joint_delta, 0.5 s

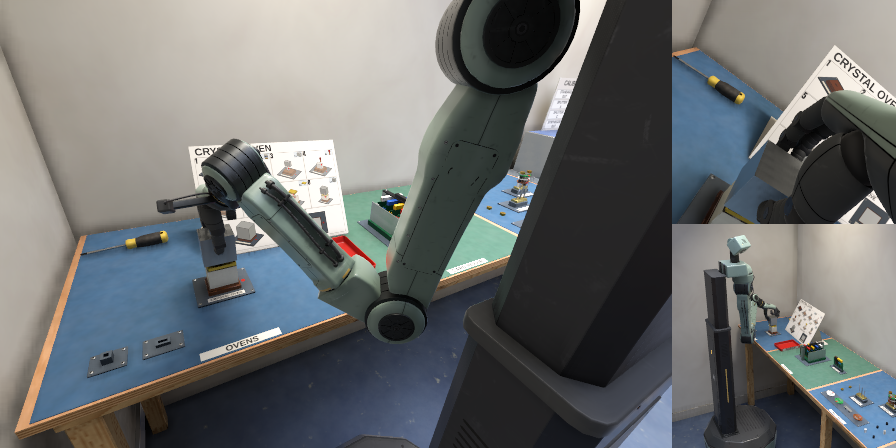R joints -57 3 134 -40 -100 36, 425 290 141, 23 1 -97, 97 1 23, 51, tips 20 20 149, 31 89 150, 8 90 149, -14 51 67. Torso joints 657. Base. Camera -196 345 483, 77 -43 -46, -46 -89 6

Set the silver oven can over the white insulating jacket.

R506494500509510499485t500514498i499493499m500494499r500500500 B500500500
